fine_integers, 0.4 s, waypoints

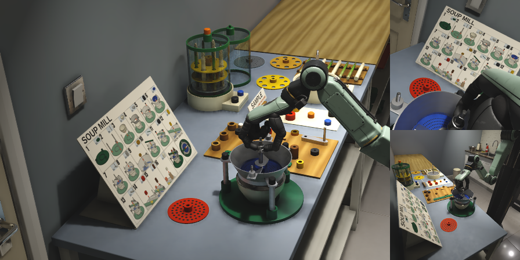R 545 137 164, 0 22 -98, 98 17 4, 6, tips 22 37 128, 24 71 131, 8 54 78, -14 50 70. Base. Camera -66 1457 1059, 46 -74 -49, -87 -50 -6
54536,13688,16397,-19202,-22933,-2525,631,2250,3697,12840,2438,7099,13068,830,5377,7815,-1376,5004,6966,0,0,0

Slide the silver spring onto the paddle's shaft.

54460,13700,13458,-19220,-22931,-2541,0,2236,3951,12719,2507,6704,12863,832,5387,7817,-1374,5007,6957,-12,-1,-1
